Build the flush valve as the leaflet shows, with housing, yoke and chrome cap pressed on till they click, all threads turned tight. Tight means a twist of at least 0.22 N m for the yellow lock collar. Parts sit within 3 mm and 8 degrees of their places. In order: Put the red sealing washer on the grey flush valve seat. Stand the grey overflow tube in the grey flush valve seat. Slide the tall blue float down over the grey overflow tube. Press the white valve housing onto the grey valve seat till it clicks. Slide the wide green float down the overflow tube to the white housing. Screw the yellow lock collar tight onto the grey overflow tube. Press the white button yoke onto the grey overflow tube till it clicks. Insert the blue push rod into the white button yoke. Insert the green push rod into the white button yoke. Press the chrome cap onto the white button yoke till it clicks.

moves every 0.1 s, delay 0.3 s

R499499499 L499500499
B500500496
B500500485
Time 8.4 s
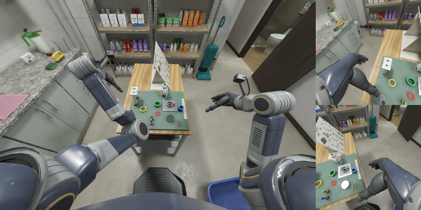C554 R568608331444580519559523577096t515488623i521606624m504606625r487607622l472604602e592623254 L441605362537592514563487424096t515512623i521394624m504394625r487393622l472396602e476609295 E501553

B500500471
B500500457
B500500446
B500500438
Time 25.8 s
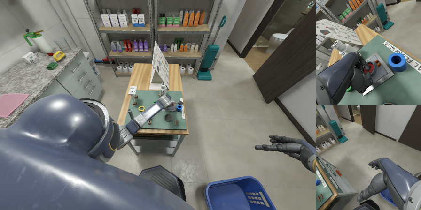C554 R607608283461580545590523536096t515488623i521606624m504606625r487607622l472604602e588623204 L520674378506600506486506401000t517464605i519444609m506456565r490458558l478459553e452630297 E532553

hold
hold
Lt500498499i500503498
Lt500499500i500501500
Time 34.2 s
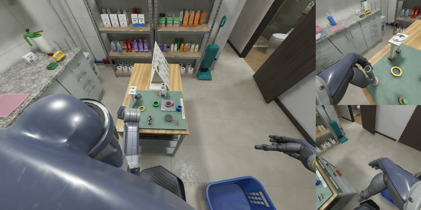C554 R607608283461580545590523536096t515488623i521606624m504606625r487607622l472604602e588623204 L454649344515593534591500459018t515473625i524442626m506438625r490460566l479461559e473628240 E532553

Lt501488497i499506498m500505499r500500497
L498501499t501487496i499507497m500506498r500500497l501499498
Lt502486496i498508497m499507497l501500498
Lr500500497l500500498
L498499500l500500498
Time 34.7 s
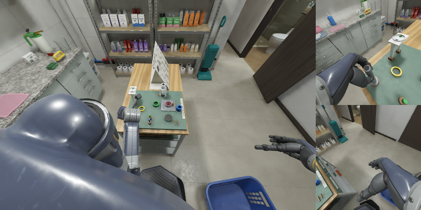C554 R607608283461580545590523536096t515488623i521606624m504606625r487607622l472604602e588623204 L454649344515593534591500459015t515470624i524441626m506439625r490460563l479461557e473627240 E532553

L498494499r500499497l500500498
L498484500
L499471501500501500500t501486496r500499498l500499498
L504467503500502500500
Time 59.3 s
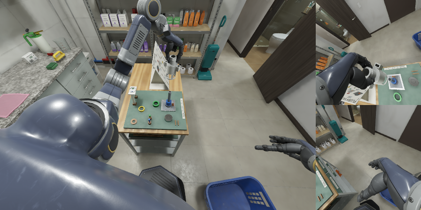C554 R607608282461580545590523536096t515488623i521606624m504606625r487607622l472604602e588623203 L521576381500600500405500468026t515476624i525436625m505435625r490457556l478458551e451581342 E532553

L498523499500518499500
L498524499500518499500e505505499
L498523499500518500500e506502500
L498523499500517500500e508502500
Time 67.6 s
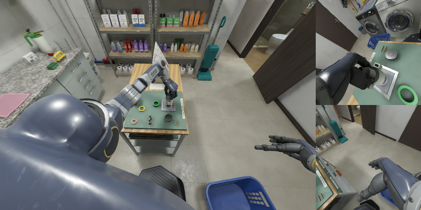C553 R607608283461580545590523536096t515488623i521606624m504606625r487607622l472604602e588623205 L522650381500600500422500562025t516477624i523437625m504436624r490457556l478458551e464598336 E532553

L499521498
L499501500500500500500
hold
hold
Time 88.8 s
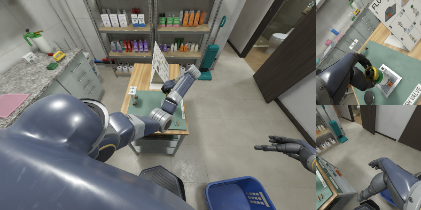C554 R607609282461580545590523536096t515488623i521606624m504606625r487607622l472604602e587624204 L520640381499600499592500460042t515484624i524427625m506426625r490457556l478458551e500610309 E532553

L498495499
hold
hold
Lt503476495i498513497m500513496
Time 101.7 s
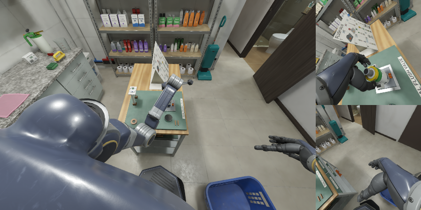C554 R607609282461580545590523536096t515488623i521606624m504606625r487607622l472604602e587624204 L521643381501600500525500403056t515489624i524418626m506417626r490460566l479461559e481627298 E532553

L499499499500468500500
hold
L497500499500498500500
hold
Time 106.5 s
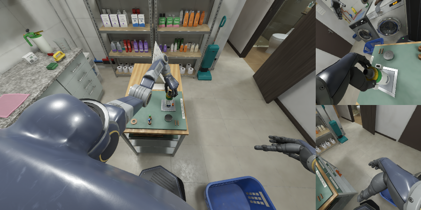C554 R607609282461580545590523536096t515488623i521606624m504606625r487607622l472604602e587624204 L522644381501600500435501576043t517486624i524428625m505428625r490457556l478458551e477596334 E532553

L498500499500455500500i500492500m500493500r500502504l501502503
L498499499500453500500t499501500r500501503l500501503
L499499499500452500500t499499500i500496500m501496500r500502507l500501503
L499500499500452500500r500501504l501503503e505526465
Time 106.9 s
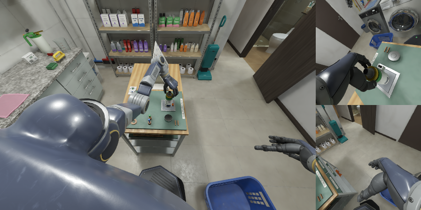C554 R607609282461580545590523536096t515488623i521606624m504606625r487607622l472604602e587624203 L521644381500600500409500542052t516490624i523423625m505423625r490457556l478458551e473611323 E532553

L498500500500452500500r500500504l501502504
L498500500500451500500r500500502
L498500500500451500500r500500502
L499500499500452500500r500500502l500500502
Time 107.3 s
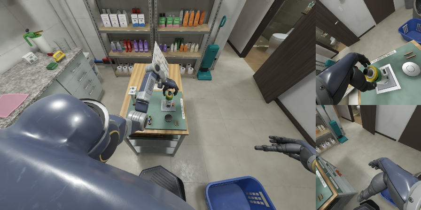C554 R607609282461580545590523536096t515488623i521606624m504606625r487607622l472604602e587624203 L521644381500600500402500479057t516490624i523418625m506418625r490459562l478460555e472621311 E532553

L499500499500452500500t499499500r500500502
L499500500500451500500r500501501
L499500500500451500500
L499500499500452500500
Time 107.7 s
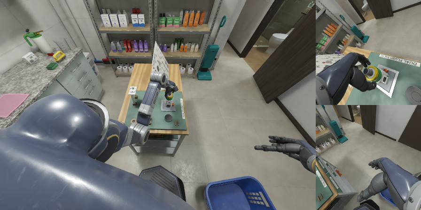C554 R607609282461580545590523536096t515488623i521606624m504606625r487607622l472604602e587624204 L521644381500600499443499418056t516489624i523418625m506418625r490459565l478461558e474628299 E532553

L498500499500451501500
L498500499499451501500
L499500499499451500500
L499500499500453500500
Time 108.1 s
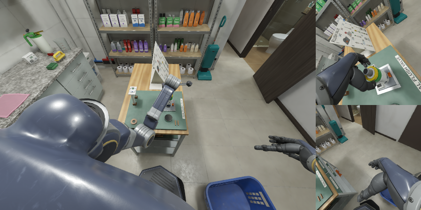C554 R607609282461580545590523536096t515488623i521606624m504606625r487607622l472604602e587624204 L521644381501600500523500403056t515489624i523418625m506418625r490460566l478461559e484625299 E532553

L498499499500468501500
L498499499
L498500499500498500500
hold
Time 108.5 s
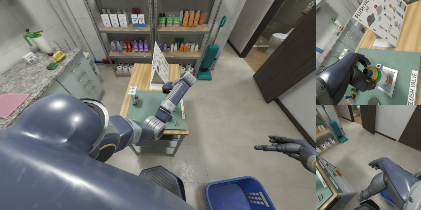C554 R607609282461580545590523536096t515488623i521606624m504606625r487607622l472604602e587624204 L521644381501600500577500437056t515489624i523418625m506418625r490460566l478461559e494617304 E532553

L498500499t500497500i500502500m500503500
L498500500500502500500t500495500i500505500m500505500
L497500500500503499500t500495500m500505500
L496501500500503499500t500496500i500505500m500505500
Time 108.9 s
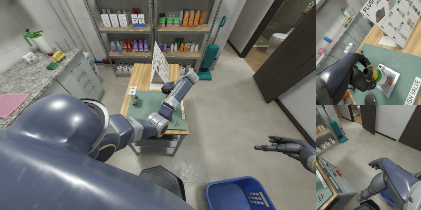C554 R607609282461580545590523536096t515488623i521606624m504606625r487607622l472604602e587624204 L521643381500600500584500446056t515489624i523418625m506418625r490460566l478461559e496615306 E532553

L496501500500502500500t500501500i500505500m500505500
L497500500500502500500i500505500m500505500
L498500500500502500500i500505500m500500499
L498500500500504500500t500494500i500501500m500501500
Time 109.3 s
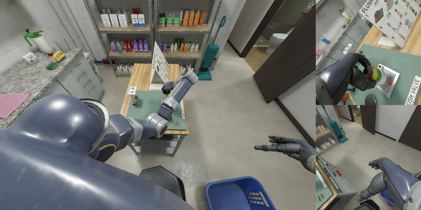C554 R607609282461580545590523536096t515488623i521606624m504606625r487607622l472604602e587624204 L520644381500600500582500442046t515485624i523424625m506424625r490460566l478461559e495616305 E532553

L499500499500506500500t501482498i500505499m500506498r500500498l501499499
L499501499500520500500t502472494i499510497m500512496r500500497l501499497
L499501500500537499500t502470493i499513497m499514495r500500497
L498501500500546499500t501470493i499515497m499516495r500500497l501500498
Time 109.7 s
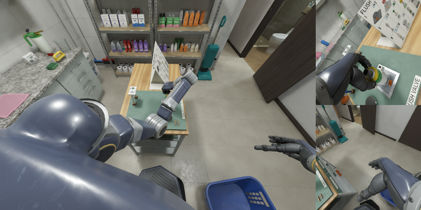C554 R607609282461580545590523536096t515488623i521606624m504606625r487607622l472604602e587624204 L520643382500600500580500439046t515487625i523427626m506426625r490460566l478461559e495616305 E532553

L499501501500548500500r500500497l500500498
L499501501500548500500r500500497l500500498
L499501500500547500500t501470492r500500497l500500498
L499502500500547500500i498513497r500499497l500499498
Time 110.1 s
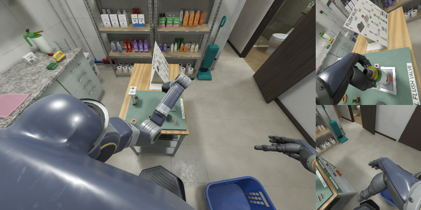C554 R607609282461580545590523536096t515488623i521606624m504606625r487607622l472604602e587624204 L521644382500600499542499409042t516484624i524427625m506427625r490460562l479460556e486624300 E532553

L500502500500548499500
L499502499500548499500
L499502499500548500500r500499498l500499498
L499502500500548500500
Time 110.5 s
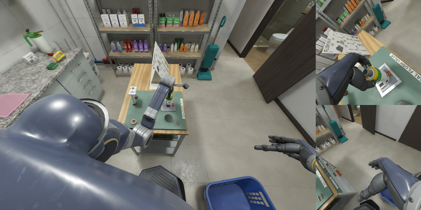C554 R607609282461580545590523536096t515488623i521606624m504606625r487607622l472604602e587624204 L521644382499600500462499407042t516484624i524428625m505428625r490459558l479460553e475628298 E532553

L499502499499548500500
L499503499499548500500t500470493m501514496r499498499
L499503499499548500500
L499503499499548500500
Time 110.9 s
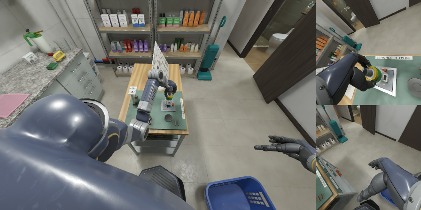C554 R607609282461580545590523536096t515488623i521606624m504606625r487607622l472604602e587624204 L522644382499600501410500457042t516484624i524428625m505428625r490458556l478459551e473623309 E532553

L498503499499548500500
L498503498499547500500
L498503498499544500500
L498503498499532500500
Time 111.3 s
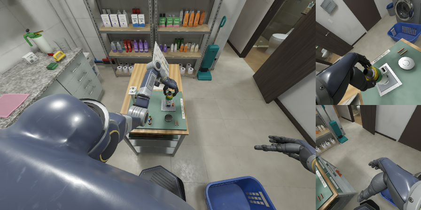C554 R607609282461580545590523536096t515488623i521606624m504606625r487607622l472604602e587624204 L522644381500600501404500528042t516485624i524428625m507428625r490457556l478459551e474610325 E532553

L498503498499514501500
L498503498500504501500
hold
Lt499471493m499514496
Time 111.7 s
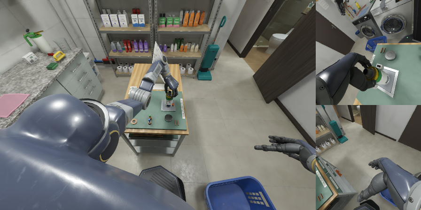C554 R607609282461580545590523536096t515488623i521606624m504606625r487607622l472604602e587624204 L522644381501600500433500574042t516484624i524428625m507428625r490457556l478459551e477597334 E532553

L498502499t499486498i499506499m500507498
L498501499499502501500t500501500i500499500m501500500
L498501499499500501500t500502500i500498500m500499500
L497500499500495501500t500503500i500498500m500498500
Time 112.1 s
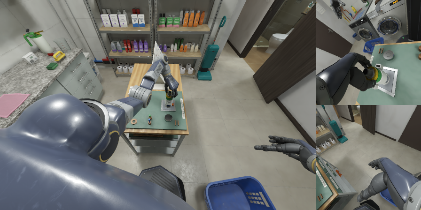C554 R607609282461580545590523536096t515488623i521606624m504606625r487607622l472604602e587624204 L522644381501600501434500575042t516485624i524427625m506428625r490457556l478459551e477597334 E532553

L497499499500483500500t500503500i500497500m500496500
L497499499500468500500t499505500i500493500m500492500r500502502l500501502
L497499498500459500500t499502500i499492500r500501504l500501503
L498499498500454500500t499500500i499496500r501503504l501503504
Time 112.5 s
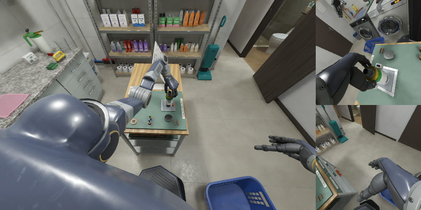C554 R607609282461580545590523536096t515488623i521606624m504606625r487607622l472604602e587624203 L521644381500600500426500567049t516488624i524423625m507424625r490457556l478459551e476600331 E532553

L499500499500452500500r500501506l501501505
L499500500500453500500i500501500r500500504
L498500500500453500500t500499500r500500504l500499503
L498500500500452500500r500500502l500500502
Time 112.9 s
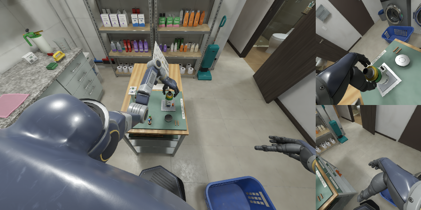C554 R607609282461580545590523536096t515488623i521606624m504606625r487607622l472604602e587624203 L521644381499600500400499505057t515490624i523417625m507418625r490460561l478461556e472617317 E532553

L499500499500452500500r500500502
L499499499500453500500
L499500499500453500500r500500501l501500501
L499500500500452500500
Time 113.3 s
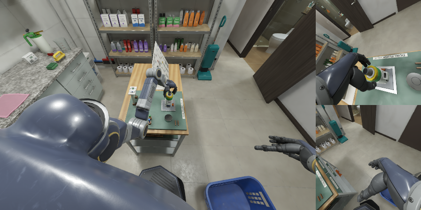C554 R607609282461580545590523536096t515488623i521606624m504606625r487607622l472604602e587624203 L521644381499600500417499444057t515489624i524418625m507417625r490460565l478461559e472625306 E532553

L498500500500452500500
L498500500500452500500
L499501499500452500500
L499500499500452500500
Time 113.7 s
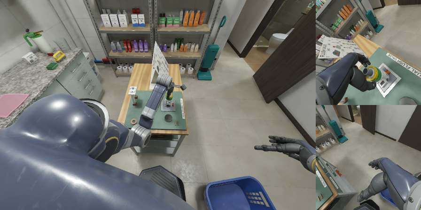C554 R607609282461580545590523536096t515488623i521606624m504606625r487607622l472604602e587624204 L521644381500600500485500401056t515489624i524418625m507417625r490459566l479461560e477628297 E532553

L498500499500452500500
L498500499500452500500
L498499499500461501500
L498499499500480501500
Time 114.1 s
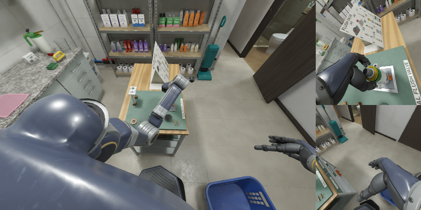C554 R607609282461580545590523536096t515488623i521606624m504606625r487607622l472604602e587624204 L521644381501600500555500417056t515489624i524418625m507417625r490459566l479461560e488622301 E532553

hold
hold
hold
hold
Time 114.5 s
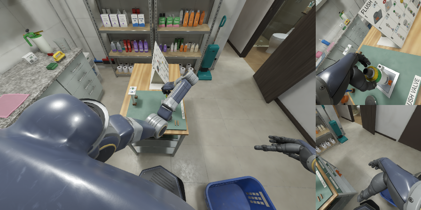C554 R606609282461580545590523536096t515488623i521606624m504606625r487607622l472604602e587624203 L521644381499600500581501442056t515489624i524418625m507417625r490459566l479461560e495616305 E532553

hold
L498501500
hold
L498500500
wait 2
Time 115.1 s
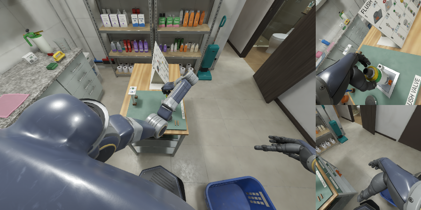C554 R607609282461580545590523536096t515488623i521606624m504606625r487607622l472604602e587624204 L521644381500600500581500441056t515489624i524418625m507417625r490459566l479461560e495616305 E532553

L498500499500502499500t500497500i500503500m500503500
L497500500500503499500t500495500i500505500m500505500
L497501500500503500500i500505500m500505500
L497500500500502500500t499500500i500505500m500505500
L497500500500502500500i500505500m500505500
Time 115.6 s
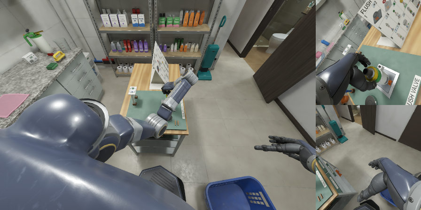C554 R607609282461580545590523536096t515488623i521606624m504606625r487607622l472604602e587624204 L520644381500600500580500440053t516488624i524419625m507419625r490459566l479461560e494617305 E532553

L498500500500502500500i500505500m500505500
L498500500500504500500i500505500m500505500
L498500499500509500500t500499500i500501500m500501500
L499501499500526500500t501487499i500504499m499504499r500500499l500500499
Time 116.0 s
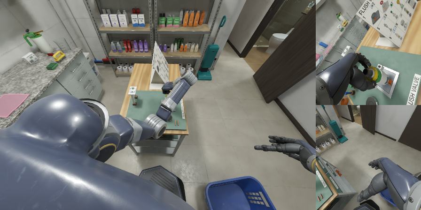C554 R607609282461580545590523536096t515488623i521606624m504606625r487607622l472604602e587624204 L520644382500600500578500437047t515488625i524426626m507426625r490459566l479461560e493617305 E532553

L500501500500543499500t501476496i499509498m499508497r500500497l500500497
L499501500500551499500t502470493i498515496m499513495
L499501500500553500500r500500497l501500497
L499501500500553500500t501470493i498517496m500515495r500500497
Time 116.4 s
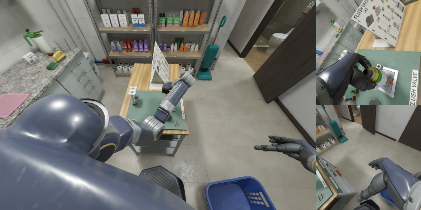C554 R607609282461580545590523536096t515488623i521606624m504606625r487607622l472604602e587624203 L520644382500600500556500417044t516486625i524427625m506428625r490459565l479461559e486623300 E532553

L499501500500553500500l501499498
L499501499500553500500r500500497l500500498
L499502499500553500500
L499502499499553499500t500470493r500499497l500500498
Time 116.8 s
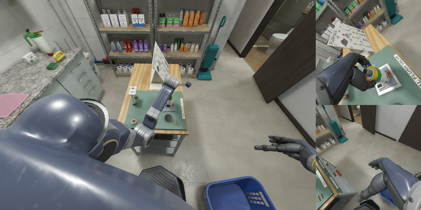C554 R607609282461580545590523536096t515488623i521606624m504606625r487607622l472604602e587624204 L521644382500600499489499401042t516485624i523428625m505428625r490460562l479461556e478628297 E532553

L499502499499553499500
L499502499499553500500
L498502498499553500500r499499498l500499499
L498502498499553500500
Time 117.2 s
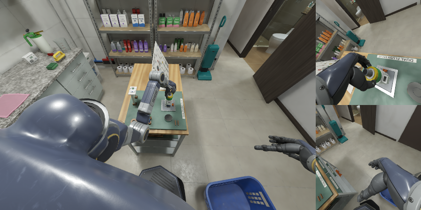C554 R607609282461580545590523536096t515488623i521606624m504606625r487607622l472604602e587624204 L522644382499600500420499440042t516485624i523428625m505429625r490459559l479460553e473626303 E532553

L498503498499553500500
L497503498499550500500t499470493r500499499l500499499
L497502498499546500500
L497502498499532500500
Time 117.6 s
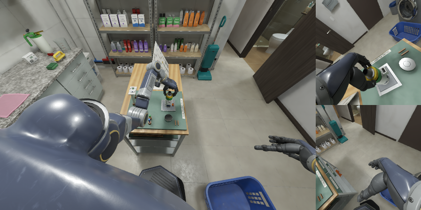C554 R607609282461580545590523536096t515488623i521606624m504606625r487607622l472604602e587624204 L522644381499600501401499516042t516485624i524428625m505429625r490458557l478459552e473615320 E532553

L497502499499514500500
hold
hold
L497502498500500501500t499471493i498515496m500513496
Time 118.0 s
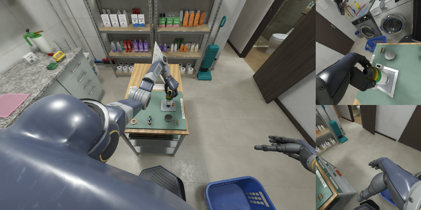C554 R607609282461580545590523536096t515488623i521606624m504606625r487607622l472604602e587624204 L522645381500600500431500573042t516485624i524428625m506429625r490457556l478458551e476598333 E532553

L497502499500501501500t499486498i499507499m500506499
L497501499499502501500t501500500i500499500m500501500
L497500499499499501500t500502500i500499500m500499500
L496500500500492501500t500503500i500498500m500498500
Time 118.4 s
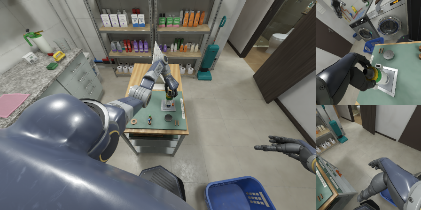C554 R607609282461580545590523536096t515488623i521606624m504606625r487607622l472604602e587624204 L522644381501600501434500575042t515485624i524428625m506429625r490457556l478458551e477597334 E532553

L497500500500476501500t500503500i500497500m500497500
L498500498500462500500t500505500i500492500m500492500r500501502l500501502
L497499498500455500500t500502500i500492500m501491500r500501504l501502503
L497499499500451500500t499500500m501494500r500503505l501502505
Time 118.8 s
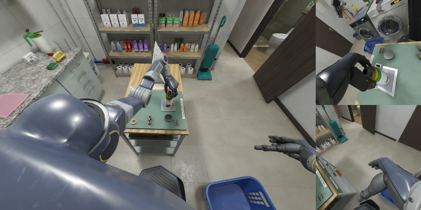C554 R607609282461580545590523536096t515488623i521606624m504606625r487607622l472604602e587624204 L521644381500600501431500572047t515487624i524425626m505426626r490457556l478458551e476598333 E532553

L499499499500449500500t500498500i500499500m500499500r500501506l500501503
L499499499500449500500m500501500l500500502
L499499500500449500500t500499500i500501500r500499503l500500502
L499500500500450500500r500500502
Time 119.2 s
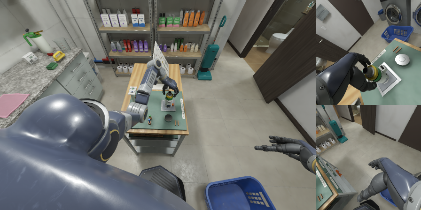C554 R607609282461580545590523536096t515488623i521606624m504606625r487607622l472604602e587624203 L521644381499600500401499514059t515491624i524417626m506417626r490459560l478460554e472615319 E532553

L498500500500450499500r500500502l501500502
L498500500500449499500
L499500499500449500500r500500501l501500502
L499500499500449501500
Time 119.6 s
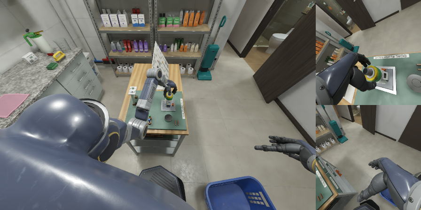C554 R607609282461580545590523536096t515488623i521606624m504606625r487607622l472604602e587624204 L521644381499600499420499440056t515489624i524417626m506418626r490459564l478461557e472626304 E532553

L499500499500449501500
L499500500500449500500
L499500500500448500500
L499500499499448501500
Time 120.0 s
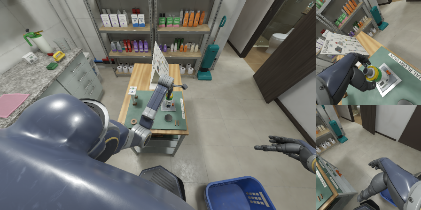C554 R607609282461580545590523536096t515488623i521606624m504606625r487607622l472604602e587624204 L521644382500600500495500400056t515489624i524417626m506418626r490460566l479461560e479627298 E532553

L498500498499449501500
L498499498500450500500
L499499498500464500500
hold
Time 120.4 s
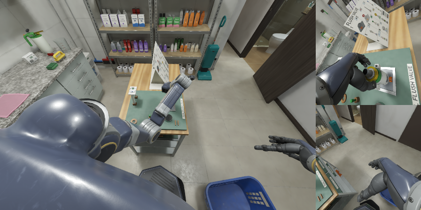C554 R607609282461580545590523536096t515488623i521606624m504606625r487607622l472604602e587624204 L521644382501600500560500420056t515489624i524417626m506418626r490460566l479461560e489621302 E532553

L497500499500497500500
hold
hold
L498500500500502500500t500498500i500501500m500502500
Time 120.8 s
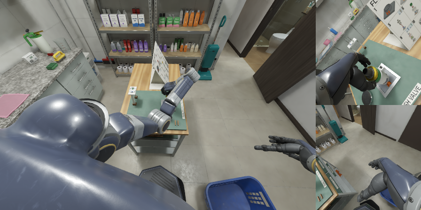C554 R606609282461580545590523536096t515488623i521606624m504606625r487607622l472604602e587624203 L521644381500600500592500460056t515489624i524417626m506418626r490460566l479461560e498612308 E532553

L498500500500504500500t500495500i500505500m500505500
L497501500m500505500
L497501500500502500500t500495500i500505500m500506500
L497500500500503500500t500501500i500505500m500506500
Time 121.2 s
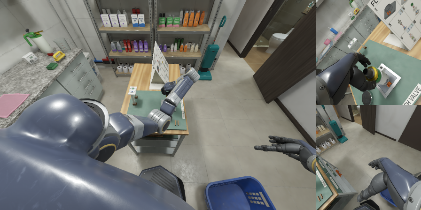C554 R607609282461580545590523536096t515488623i521606624m504606625r487607622l472604602e587624204 L520644381500600500592500460056t515489624i524418626m506418626r490460566l479461560e498612308 E532553

L498500499500503499500i500505500m500506500
L498500499500504499500i500506500m500500499
L498500499500508500500i500506500
L499501500500526500500t499498500i500501500m500502500
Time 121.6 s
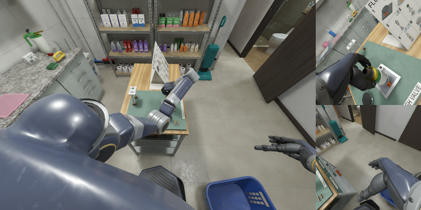C554 R607609282461580545590523536096t515488623i521606624m504606625r487607622l472604602e587624204 L520644382500600500589500455047t515487625i524425626m506426626r490460566l479461560e497613308 E532553

L499501500499544500500t500487499i499505499m500507499r500500499l500500499
L498501500500552500500t501476496i499510497m500512497r500500497l500500497
L499501500500553500500t501469493i498515496m500514495
L499501500500553500500r500500497l501500497
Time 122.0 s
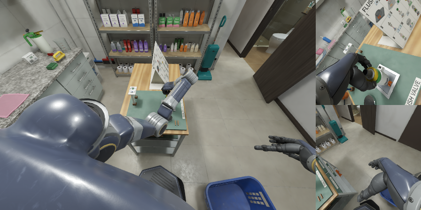C554 R607609282461580545590523536096t515488623i521606624m504606625r487607622l472604602e587624203 L520644382500600500579500438046t516489625i524428626m506426625r490460566l479461560e493617305 E532553

L499502500500553499500t501470493i498516496m499516495r500500497
L499502500500553499500r500500497l501499498
L498502500500553499500r500500497l500500498
L498503500500554499500
